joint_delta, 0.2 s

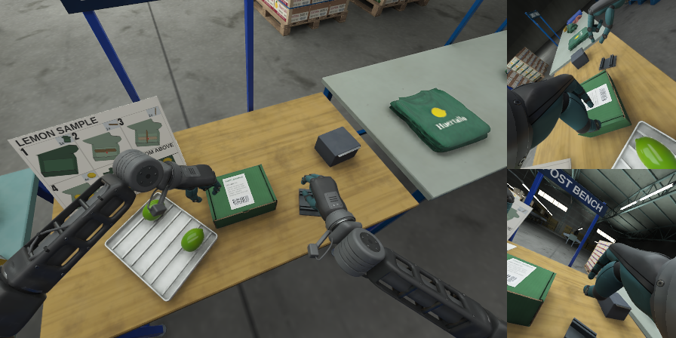R joints -25 43 -10 141 151 52 -111, 455 -272 172, 63 -3 -78, 76 -19 62, 7, tips 15 31 124, 16 62 125, 7 44 74, -10 40 66. L joints 66 27 -72 88 85 -61 -30, 542 -10 157, 3 0 -100, -13 99 -1, 18, tips 15 -24 125, 15 -70 125, 6 -43 74, -10 -40 66. Torso joints 376. Camera 226 -26 727, 51 -20 -83, -37 -93 0

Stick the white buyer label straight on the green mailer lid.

R500501501501501501499499t500500500i499499500m500500500r500500499 L506541514517531481476501t500500500i501500500m500500500r500500500
